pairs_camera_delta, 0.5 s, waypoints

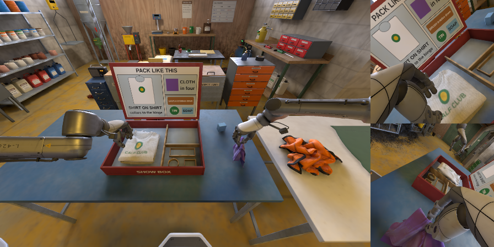R 292 103 653, 0 74 67, -100 0 1, 0, tips 18 45 133, 25 59 135, 4 56 135, -11 52 131. L -281 82 588, -1 74 67, -17 66 -73, 35, tips 14 -25 134, 24 -76 135, 6 -77 136, -12 -77 131. Base. Head 0 42. Camera 649, 0 -74 -67

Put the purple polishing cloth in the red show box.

R: position x=-15 y=-54 z=-22 rotation rx=+0.0 ry=-0.3 rz=+0.3 thumb thumb_x=+4 thumb_y=+34 thumb_z=-19 index index_x=-4 index_y=-21 index_z=-10 middle middle_x=+2 middle_y=-12 middle_z=-6 | L: position x=+0 y=+0 z=+0 rotation rx=+0.0 ry=+0.0 rz=+0.0 grip=+1 thumb thumb_x=+0 thumb_y=+0 thumb_z=+0 index index_x=+0 index_y=-1 index_z=+0 middle middle_x=+0 middle_y=+0 middle_z=+0 | base forward=+0 left=+0 turn_left=+0.0
